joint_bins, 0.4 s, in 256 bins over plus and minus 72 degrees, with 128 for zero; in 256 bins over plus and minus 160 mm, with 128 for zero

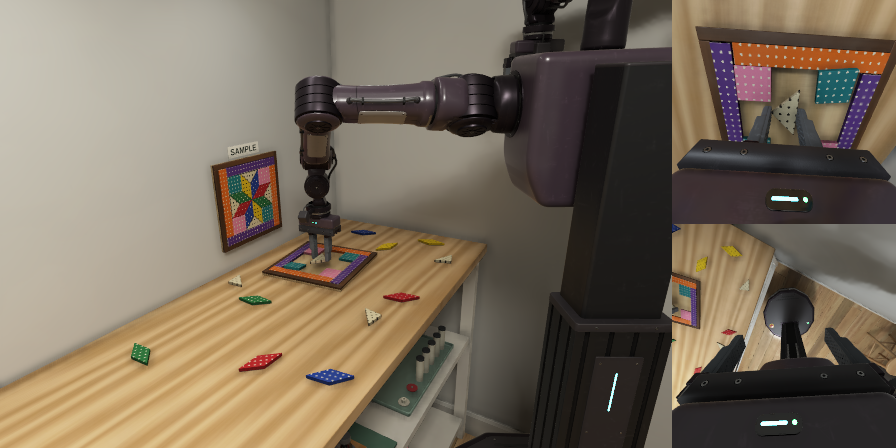R joints 164 12 -109 108 -57 68 -164, 306 27 471, 0 0 -100, 0 -100 0, 110. L joints 61 99 -92 95 -59 2 62, 290 566 47, 0 -1 -100, 42 91 -1, 33. Torso joints 764. Base. Camera -807 433 528, 94 8 -33, 7 -100 -4

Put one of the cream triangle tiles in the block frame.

128 128 128 128 128 128 128 255 129 108 133 90 121 136 115 0 128 128 128 128
